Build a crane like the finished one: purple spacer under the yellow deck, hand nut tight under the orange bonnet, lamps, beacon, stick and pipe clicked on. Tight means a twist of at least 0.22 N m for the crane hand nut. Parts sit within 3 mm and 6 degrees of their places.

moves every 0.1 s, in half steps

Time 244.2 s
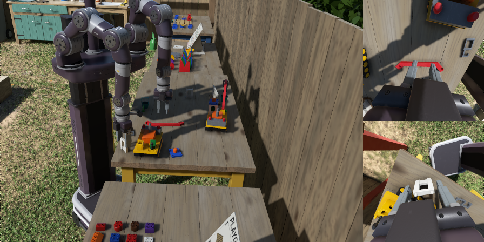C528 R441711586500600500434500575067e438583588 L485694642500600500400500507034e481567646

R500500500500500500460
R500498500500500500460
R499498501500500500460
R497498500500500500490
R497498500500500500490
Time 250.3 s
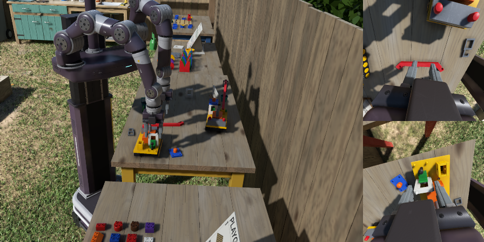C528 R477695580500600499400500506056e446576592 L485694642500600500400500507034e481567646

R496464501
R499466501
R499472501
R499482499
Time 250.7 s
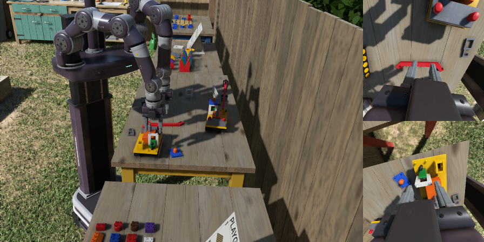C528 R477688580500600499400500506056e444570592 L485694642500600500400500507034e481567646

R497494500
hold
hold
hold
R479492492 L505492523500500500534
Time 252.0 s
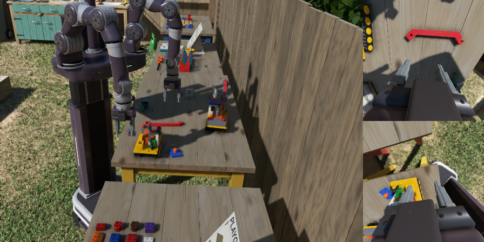C528 R444686564500600500400500506056e428562576 L497691678500600499400500505068e491564679

R405506455 L537494603503496500500
R405510455 L537496606
R407512453 L538496607504498499500
R412516456 L535496607503496500500
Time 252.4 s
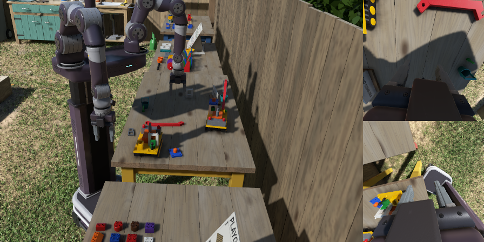C528 R424688553500600500400500506056e415562565 L504691700500600499400500503068e497564699

R420520462 L534496606
R440522471e468512481 L537498606501496499500e498508571
R462522481 L538500607
R481514488 L537498606500498500500
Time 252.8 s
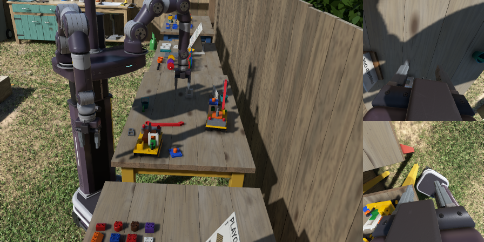C528 R410693548500600500400500506056e406566557 L511691722500600500400500500068e504564718

R495504494 L539502614500498500500
R500498497500500500500e493504513 L539504620500496500500
R499498499 L538502610
L531504600
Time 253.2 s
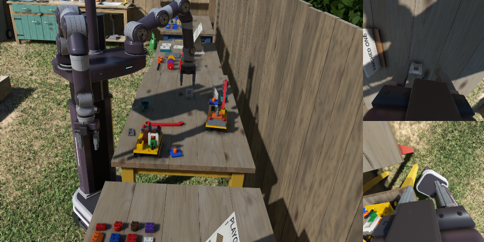C528 R410693547500600500400500506056e405567558 L520692746500600499400500498068e502569731

L526508588501498499500
L515520557
L509528530
L504520510
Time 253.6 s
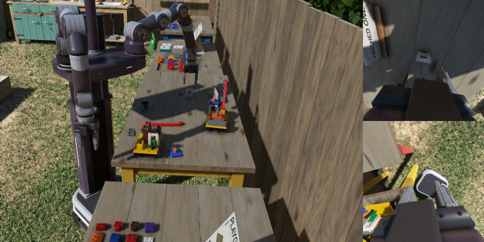C528 R410693547500600500400500506056e405567558 L524696759500600499400500497068e500577737

Le473532471
Le471524469
Le471524469
Le471526469
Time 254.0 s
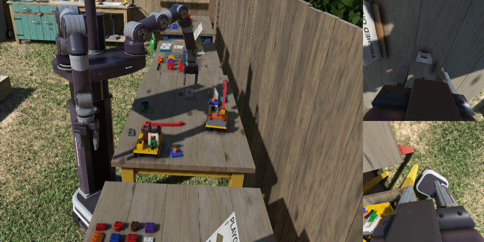C528 R410693547500600500400500506056e405567558 L524697759500600500400500497068e500578737

Le471526469
Le471526469
Le471526469
Le470526471
Le470526471
Le470526471
Le470526471
R499500499 Le470526471
Le470526471
Le470526471
Le470526471
Le470526471
Le470526471
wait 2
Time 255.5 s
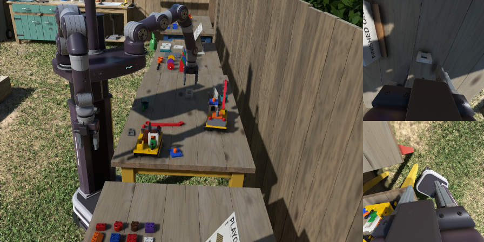C528 R410693547500600500400500506056e405568558 L524697759500600500400500497068e501578737

L496516498500502500500
L494536500500504500500
L494548500
L496548498
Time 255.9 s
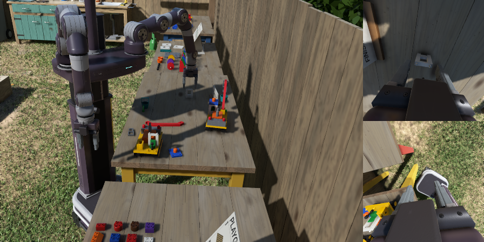C528 R410693547500600500400500506056e405568558 L523704759500600500400500499068e501584738

L497538500
L499526499
L499512499
hold
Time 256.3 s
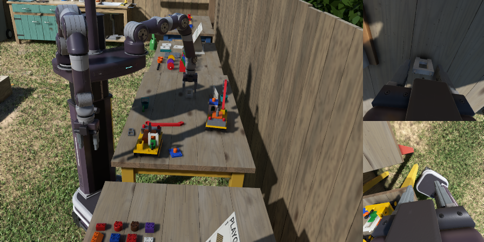C528 R410693547500600500400500506056e405568558 L523711759500600500400500499068e502591738

hold
L497498500500500500460
L497498500500500500460
L497498500500500500460
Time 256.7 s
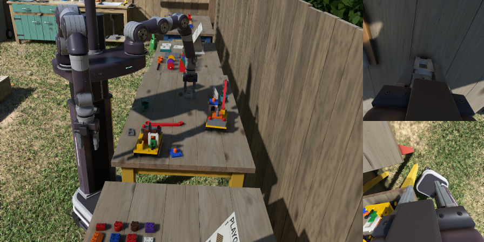C528 R410693547500600500400500506056e405568558 L523711759500600500400500499048e502591739

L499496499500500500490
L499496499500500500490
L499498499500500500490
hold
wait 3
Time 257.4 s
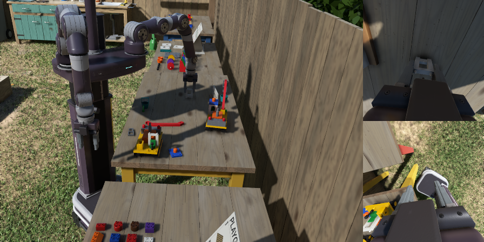C528 R410693547500600500400500506056e405568558 L523711759500600500400500499048e502591738

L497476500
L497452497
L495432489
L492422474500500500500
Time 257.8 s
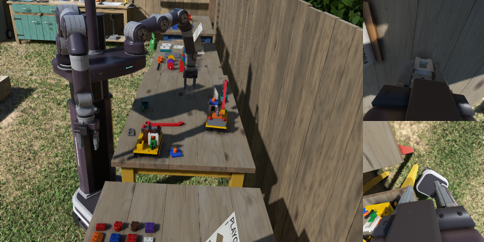C528 R410693547500600500400500506056e405568558 L523702758500600500400500499049e501582737

L489422453
L484428433
L478436419499502501500
L476446410
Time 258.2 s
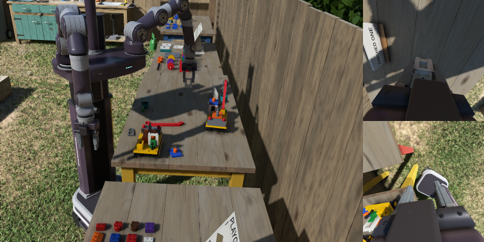C528 R410693547500600500400500506056e405568558 L520686745500600501400500499048e501564729

L476456407
L475462403
L473466402
L473470402499502501500
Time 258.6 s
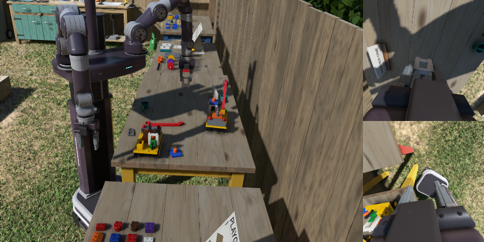C528 R410693547500600500400500506056e405568558 L515678724500600501400500500048e502552717

L473476399
L473478399
L473480399
L475480400500502500500
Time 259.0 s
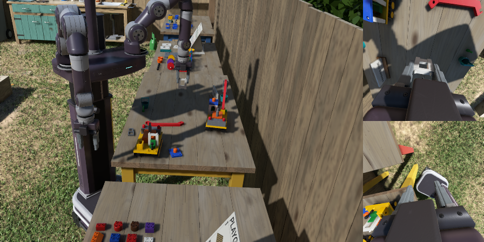C528 R410694547500600500400500506056e405568558 L510673702500600501400500501048e504546701

L475482400
L473484399497502500500
L473486399
L473488399
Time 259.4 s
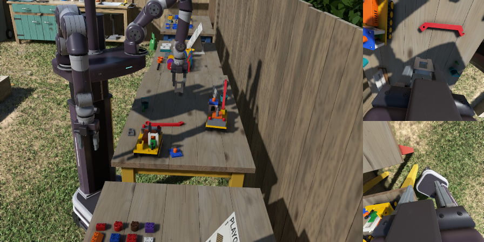C528 R410694547500600500400500506056e405568558 L504670680500600501400500502048e504542680

L473490399
L473490399497502500500
L473490399
L472492400499502501500
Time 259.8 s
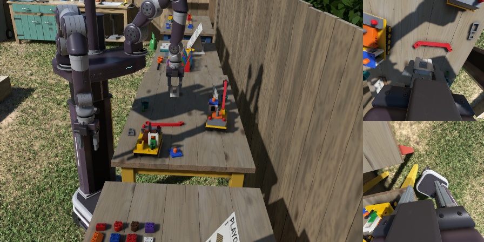C528 R410694546500600500400500506056e405567558 L499667658501600501400501503048e497540658

L475494400
L475496397
L475494397499502501500
L478492395
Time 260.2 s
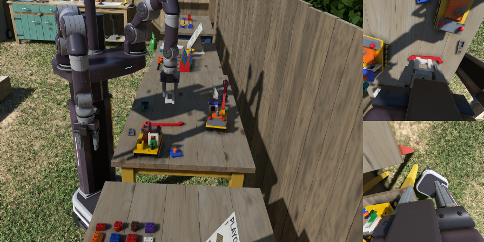C528 R410694546500600500400500506056e405567558 L493667636500600500400500504048e487541642

L479492393
L475496395
L472502397497502500500
L473504396
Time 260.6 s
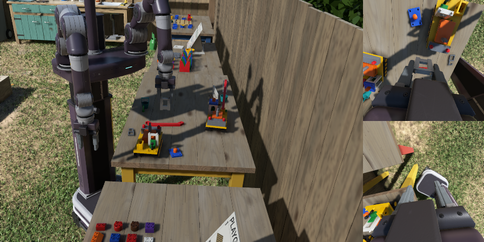C528 R410694546500600500400500506056e405567558 L488667613500600501400500504048e477543631

L475506397
L473508399
L473510399
L475514400499502501500
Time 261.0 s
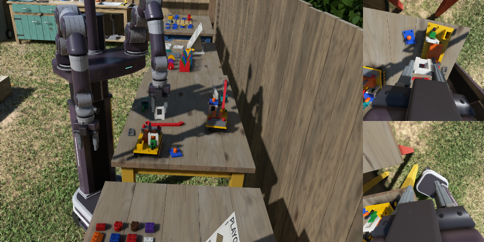C528 R410694546500600500400500506056e405567558 L482669590500600501400500505048e470550621

L475520400
L474528406
L478542419
L483552436
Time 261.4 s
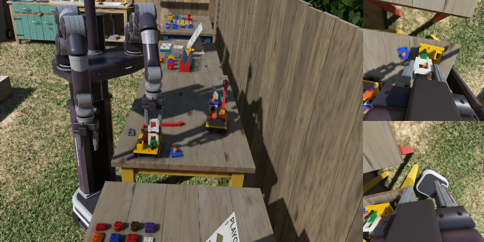C528 R410694546500600500400500506056e405567558 L477675570500600501400500506048e466563611

L490550463
L496542487
L500526500497502500500
hold
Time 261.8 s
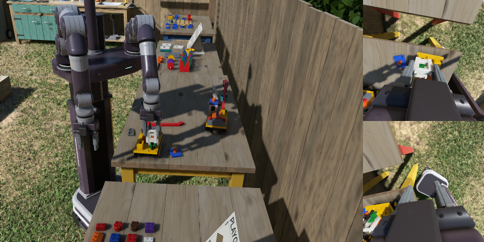C528 R410694546500600500400500506056e405567558 L476684565500600500400500506048e466573607

L500500503
hold
hold
hold
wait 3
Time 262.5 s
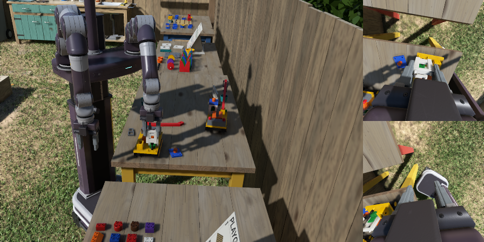C528 R410694546500600500400500506056e405567558 L476685565500600500400500507048e466573607

L501496504
hold
hold
hold
L500516508
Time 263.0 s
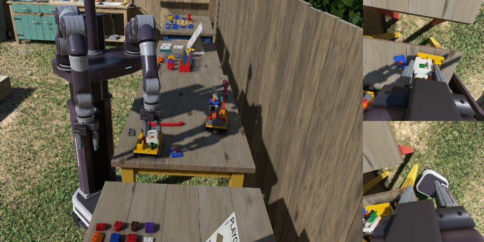C528 R410694546500600500400500506056e405567558 L476684565500600500400500507048e466573607

L498532513
L498536513
L498532513
L498522510497500500500
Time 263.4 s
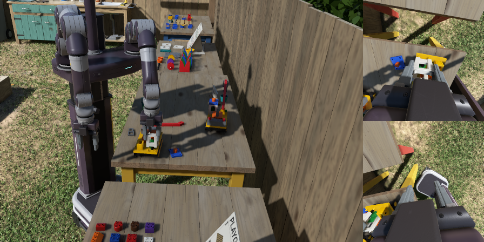C528 R410694546500600500400500506056e405567558 L476692567500600500400500507048e466578606

L500514508
L501508507
hold
hold
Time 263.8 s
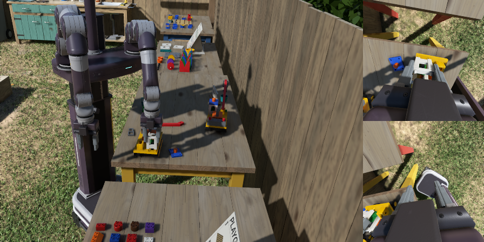C528 R410694546500600500400500506056e405567558 L476694568500600499400500507048e466579606

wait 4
L499500501
L499504501
L499506501
L500506503
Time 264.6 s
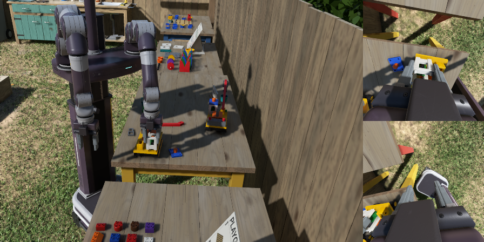C528 R410694546500600500400500506056e405567558 L476695568500600499400500507048e466580606

L500504503
hold
L500498503
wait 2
L500504503
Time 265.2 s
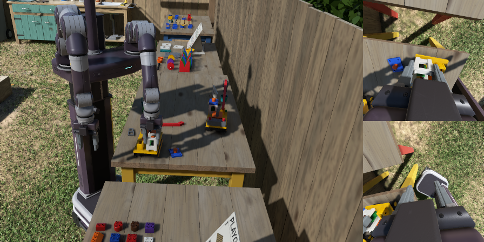C528 R410694546500600500400500506056e405567558 L476696568500600499400500507048e466581606

L500508503
hold
L500500503500500500510
L500498503500500500508
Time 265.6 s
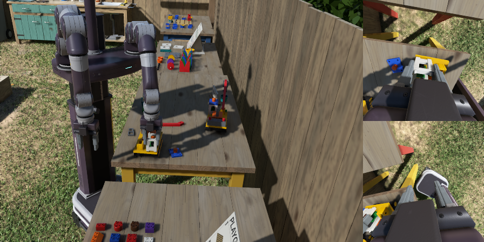C528 R410694546500600500400500506056e405567558 L476697568500600499400500507057e466582605

hold
hold
L500496503
L500486503
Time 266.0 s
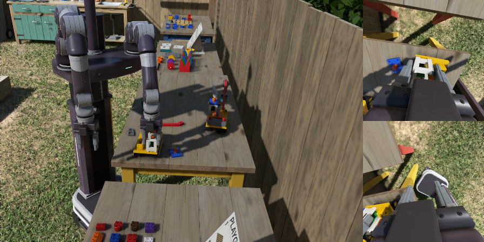C528 R410694546500600500400500506056e405567558 L476697568500600499400500507056e466582605

L500476503
L500464503
L500456503
L500460503
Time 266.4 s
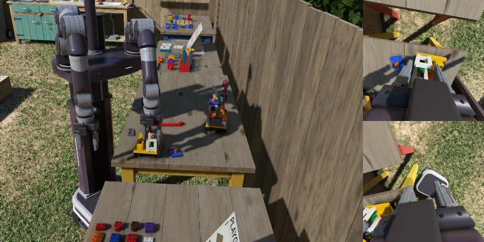C528 R410694546500600500400500506056e405567558 L476690568500600499400500507056e466575607

L500468503
L500480503
hold
hold
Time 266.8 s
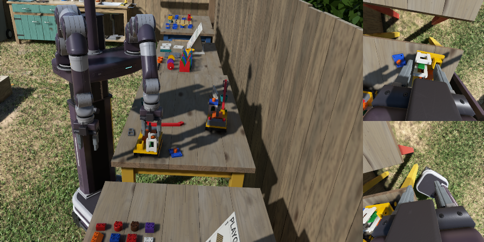C528 R410694546500600500400500506056e405567558 L476686568500600499400500507056e466572608

hold
hold
L508480509500498500514
L521462516500492500500
L544468530500486500500
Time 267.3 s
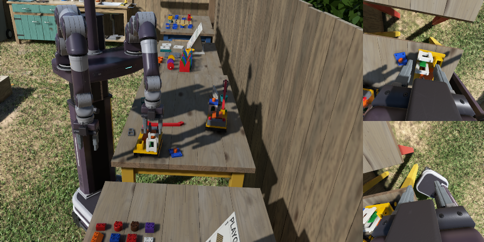C528 R410694546500600500400500506056e405567558 L478682569500600499400500504056e467568609

L567486542500482500500
L579510546500478500500
L579530546501476499500
L571552543501474499500
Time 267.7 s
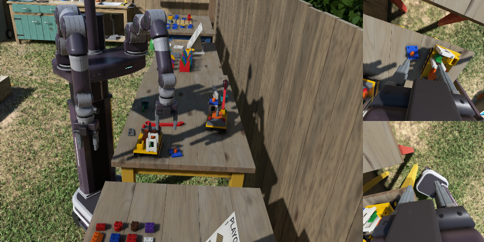C528 R410694546500600500400500506056e405567558 L494684578500600499401500488070e478568614

L558570536501476499500
R499498501 L539578527501480499500
L521578516500482500500
L510566507499488499500
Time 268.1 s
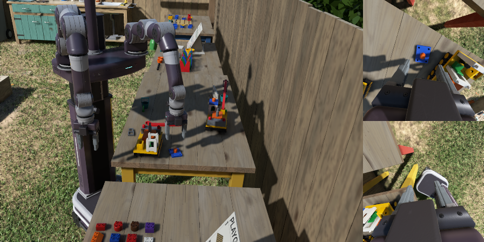C528 R410694546500600500400500506056e405567558 L503700584499600501404499472070e486582614

L501548504
L500524503
L499506501
hold
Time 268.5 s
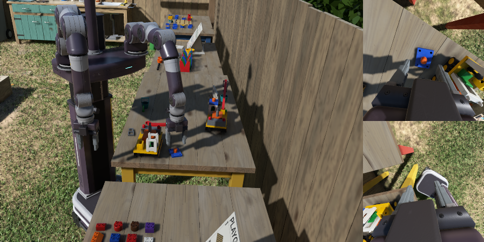C528 R410694546500600500400500506056e405567558 L504707584500600500405500470070e487588613

hold
hold
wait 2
L498518504
L497538506500502500500
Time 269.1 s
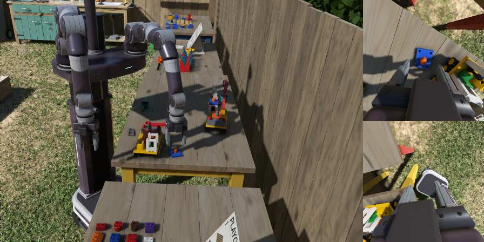C528 R410694546500600500400500506056e405567558 L504708584500600500405500470070e487590613

L497550506
L499550501
L500540503
L500526503
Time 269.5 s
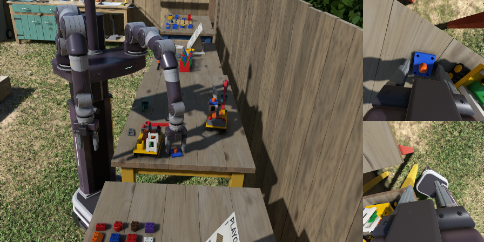C528 R410694546500600500400500506056e405567558 L503719584500600501404500471070e487600613

L500512503
hold
hold
L499498501500500500460
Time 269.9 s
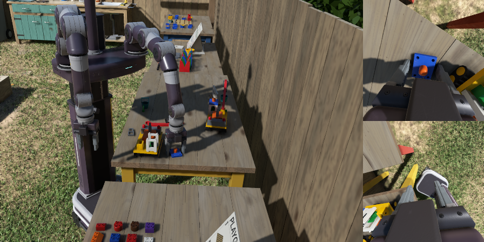C528 R410694546500600500400500506056e405567558 L503721584500600500404500471070e487602613

L499498501500500500460
L500498503500500500460
L500498503500500500490
L500498503499500501490
